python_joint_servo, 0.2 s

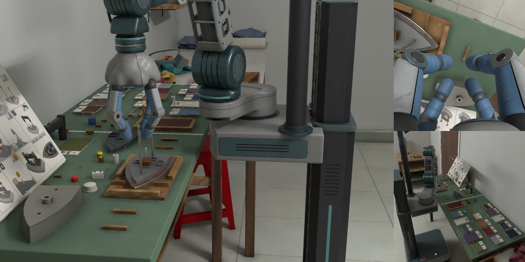R joints -61 -8 12 96 -1 72 5, 273 495 177, 0 1 -100, 43 90 1, 33, tips 0 -27 158, 26 0 157, 0 26 157, -26 0 157. Torso joints 581. Base. Camera -13 1470 493, 15 -94 -31, -99 -15 -2
arm.servo_j([-1.061, -0.144, 0.204, 1.678, -0.014, 1.253, 0.094])
arm.gripper.move(0.033)
arm.move_thumb(0.000, -0.027, 0.158)
arm.move_index(0.026, 0.000, 0.157)
arm.move_middle(0.000, 0.026, 0.157)
arm.move_ring(-0.026, 0.000, 0.157)
torso.move(0.581)
base.move(0.000, 0.000, 0.000)

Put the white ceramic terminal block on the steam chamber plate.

arm.servo_j([-0.965, -0.121, 0.203, 1.737, -0.001, 1.197, 0.002])
arm.gripper.move(0.035)
arm.move_index(0.027, 0.000, 0.157)
arm.move_middle(0.000, 0.027, 0.157)
arm.move_ring(-0.027, 0.000, 0.157)
